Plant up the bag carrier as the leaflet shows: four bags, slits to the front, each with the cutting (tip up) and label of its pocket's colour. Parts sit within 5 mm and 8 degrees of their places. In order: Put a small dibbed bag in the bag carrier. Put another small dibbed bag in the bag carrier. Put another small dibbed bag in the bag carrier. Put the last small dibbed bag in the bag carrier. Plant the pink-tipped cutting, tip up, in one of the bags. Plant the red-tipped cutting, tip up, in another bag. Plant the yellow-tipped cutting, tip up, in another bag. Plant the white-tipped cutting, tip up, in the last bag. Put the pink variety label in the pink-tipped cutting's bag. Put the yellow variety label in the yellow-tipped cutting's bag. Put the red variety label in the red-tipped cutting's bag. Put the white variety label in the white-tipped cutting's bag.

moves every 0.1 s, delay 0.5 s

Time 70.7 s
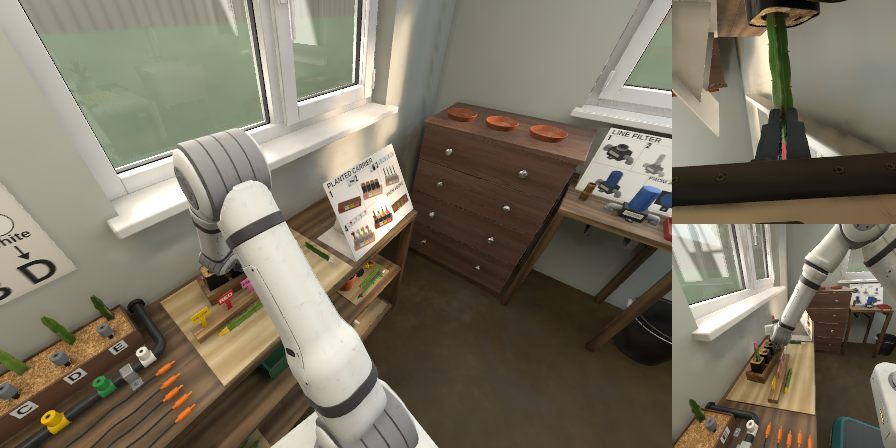C540 R447631425532521592405501532004e462541332

R500523500
R500524500
R500520500
R500513500500500501512
R500506500
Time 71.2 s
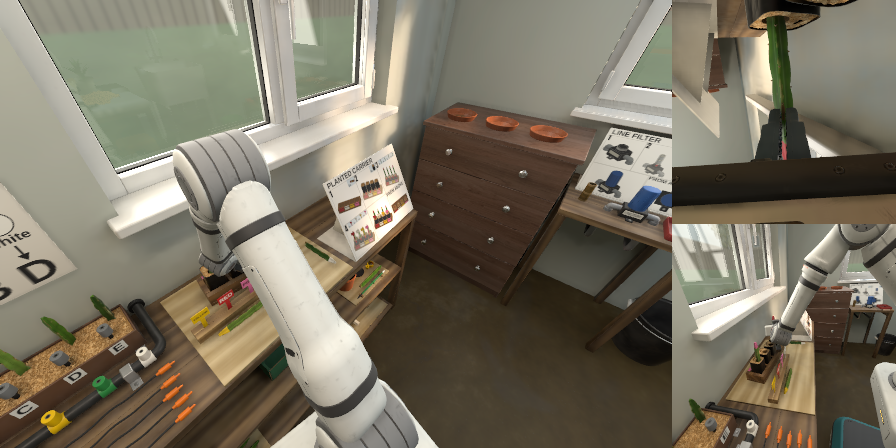C540 R447632425532521592405501532004e462541333

hold
hold
hold
hold
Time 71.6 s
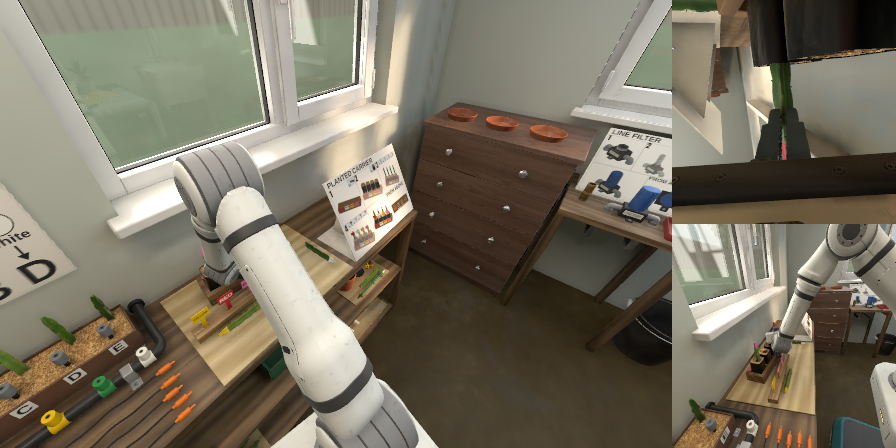C540 R447641425532521592405501532004e458547337

hold
R499499497
R498498492
R494496482498497498500
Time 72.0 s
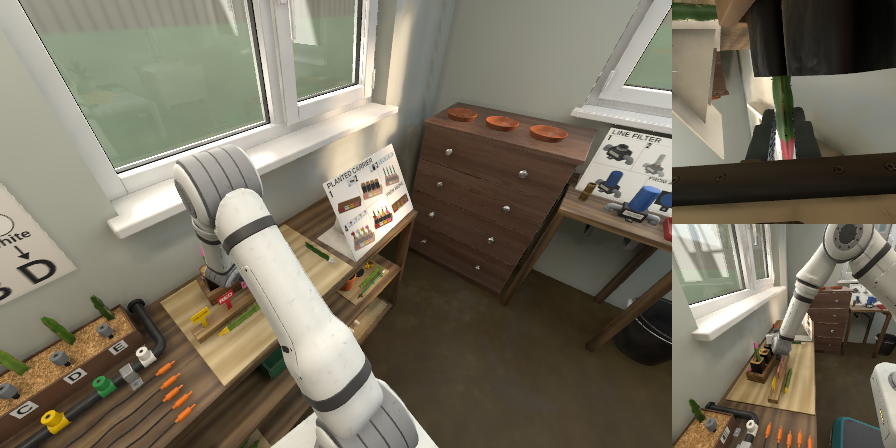C540 R447643425532521592405501532016e457548337

R490495473495492497500
R487496468491485494500
R486498468486478492500
R486501471484474490500
R487502473484473489500
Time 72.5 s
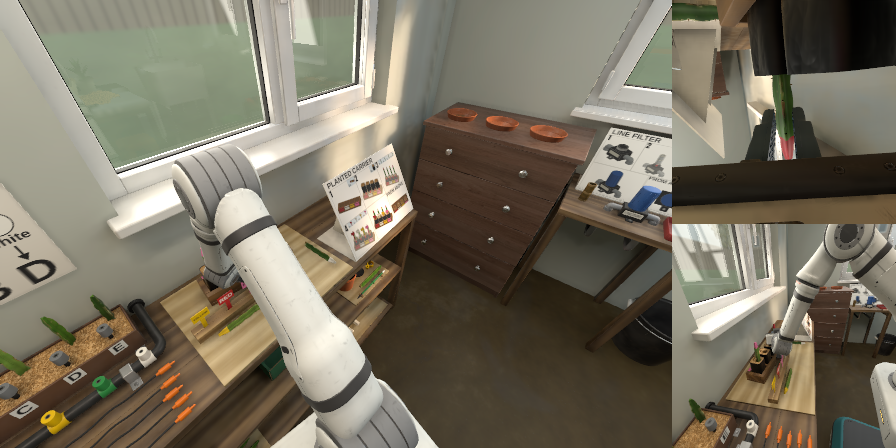C540 R447643423532521592405500532016e457548336

R488503475484473488500
R489503475485473488500
R490504474486472488500
R490505474487472487500
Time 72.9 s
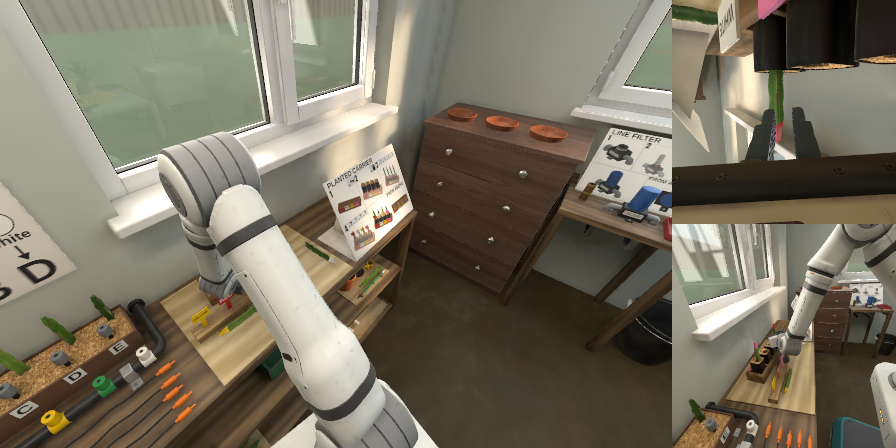C540 R442641412515531594401511513016e461539328

R490504474488472486500
R490504474490472485500
R492505475491472484500
R493506476492472483500
